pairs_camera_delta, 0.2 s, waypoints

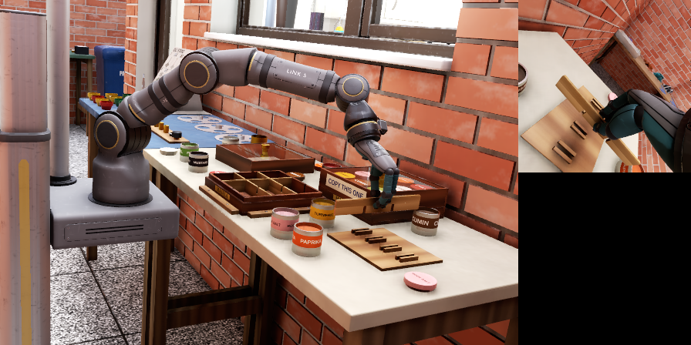R 225 55 1042, -8 97 25, 45 26 -86, 0, tips 14 33 104, 18 46 105, 3 45 105. Base. Camera 1175, 9 -96 -25

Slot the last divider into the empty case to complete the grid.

position x=-32 y=-40 z=+27 rotation rx=-0.6 ry=-0.5 rz=-0.2 grip=-1 thumb thumb_x=+2 thumb_y=+11 thumb_z=-4 index index_x=-1 index_y=-7 index_z=-3 middle middle_x=+0 middle_y=-4 middle_z=-2
